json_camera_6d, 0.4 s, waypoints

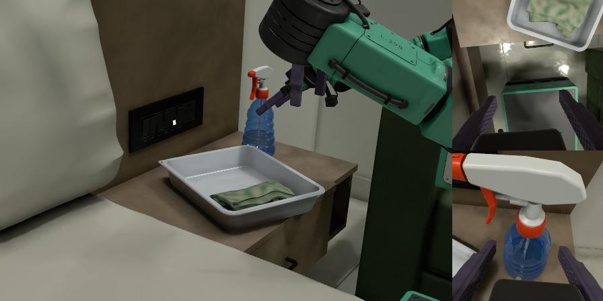R 113 -113 1609, -62 47 63, 57 -28 77, 80. L 146 -101 1109, -5 93 37, 57 -28 77, 80. Camera 624, 5 -93 -37
{"right": {"position": [0.113, -0.113, 1.609], "rotation": [-0.538, -0.838, 0.097, 0.572, -0.278, 0.771], "gripper": 0.080}, "left": {"position": [0.146, -0.101, 1.109], "rotation": [-0.818, -0.246, 0.520, 0.574, -0.276, 0.771], "gripper": 0.080}}

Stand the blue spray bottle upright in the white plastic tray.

{"right": {"position": [0.088, -0.094, 1.634], "rotation": [-0.535, -0.840, 0.095, 0.573, -0.278, 0.771], "gripper": 0.080}, "left": {"position": [0.146, -0.101, 1.109], "rotation": [-0.818, -0.247, 0.520, 0.574, -0.277, 0.771], "gripper": 0.080}}
